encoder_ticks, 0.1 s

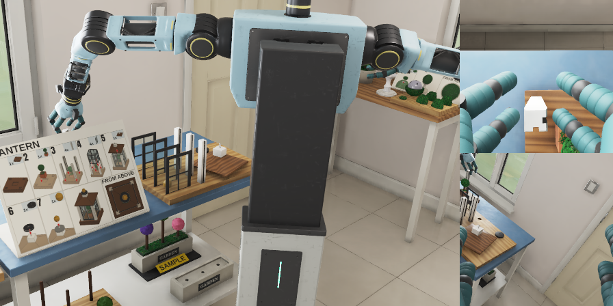R joints 27 79 -36 85 -14 70 147, 490 -312 447, 30 95 -12, 88 -22 43, 112, tips 19 -66 131, 19 66 131, -19 66 131, -19 -66 131. L joints 23 92 -68 72 -90 23 -57, 357 716 181, 34 33 -88, 69 -72 0, 32, tips 19 24 131, 19 -24 131, -19 -23 131, -19 23 131. Torso joints 841. Base. Camera -1341 139 879, 91 1 -41, 3 -100 5
2358,2944,1638,3013,1893,2846,3722,112,19,-66,131,19,66,131,-19,66,131,-19,-66,131,2305,3100,1278,2865,1025,2307,1395,32,19,24,131,19,-24,131,-19,-23,131,-19,23,131,841,0,0,2048

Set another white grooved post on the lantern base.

2358,2944,1638,3013,1893,2846,3722,112,19,-66,131,19,66,131,-19,66,131,-19,-66,131,2307,3112,1280,2877,1027,2313,1397,32,19,23,131,19,-24,131,-19,-24,131,-19,24,131,841,0,0,2048
